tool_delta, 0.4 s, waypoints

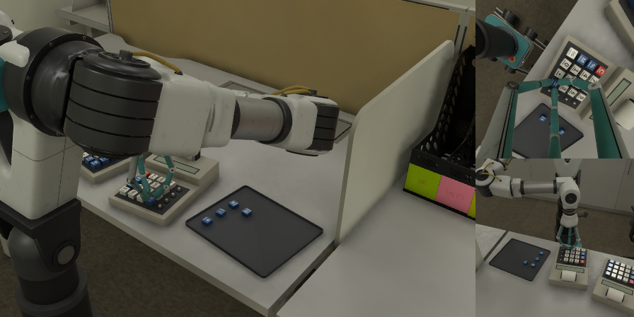R -196 760 1012, -3 100 1, 51 0 86, 14, tips 0 -14 200, 12 7 200, -11 6 200. Camera 821, 1 55 84, 100 -1 0

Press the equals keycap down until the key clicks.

R499499505500497500486t500510500i492495500m508495500
